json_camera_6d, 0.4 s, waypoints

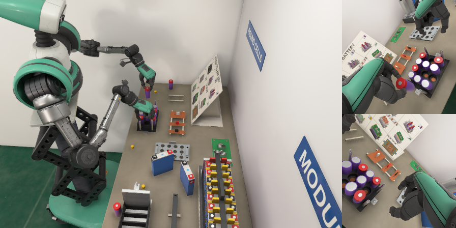R -129 20 1278, -2 75 66, 99 -10 13, 32, tips 15 14 124, 15 79 126, 6 43 74, -10 41 65, -22 40 58. L -133 -146 1414, -1 76 65, -84 -36 40, 14, tips 14 -26 124, 15 -65 125, 6 -45 63, -10 -43 56, -22 -42 50. Base. Camera 1785, 1 -76 -65
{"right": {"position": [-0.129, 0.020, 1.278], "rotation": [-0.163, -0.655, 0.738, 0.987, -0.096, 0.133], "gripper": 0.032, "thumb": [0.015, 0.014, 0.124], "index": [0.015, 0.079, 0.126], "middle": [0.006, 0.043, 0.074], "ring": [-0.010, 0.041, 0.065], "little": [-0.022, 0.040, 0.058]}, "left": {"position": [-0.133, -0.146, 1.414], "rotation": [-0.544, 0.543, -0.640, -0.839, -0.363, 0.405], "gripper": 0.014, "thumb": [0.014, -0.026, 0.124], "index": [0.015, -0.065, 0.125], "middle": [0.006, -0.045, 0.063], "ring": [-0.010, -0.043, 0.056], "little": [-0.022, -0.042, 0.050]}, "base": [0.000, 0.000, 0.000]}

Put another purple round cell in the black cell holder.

{"right": {"position": [-0.087, 0.068, 1.196], "rotation": [-0.121, -0.691, 0.713, 0.993, -0.073, 0.098], "gripper": 0.032, "thumb": [0.015, 0.014, 0.124], "index": [0.015, 0.079, 0.126], "middle": [0.006, 0.043, 0.074], "ring": [-0.010, 0.041, 0.065], "little": [-0.021, 0.040, 0.059]}, "left": {"position": [-0.163, -0.091, 1.377], "rotation": [-0.329, 0.608, -0.722, -0.944, -0.225, 0.241], "gripper": 0.000, "thumb": [0.017, -0.042, 0.120], "index": [0.017, -0.049, 0.120], "middle": [0.006, -0.044, 0.063], "ring": [-0.009, -0.041, 0.057], "little": [-0.021, -0.041, 0.051]}, "base": [-0.001, -0.001, 0.000]}
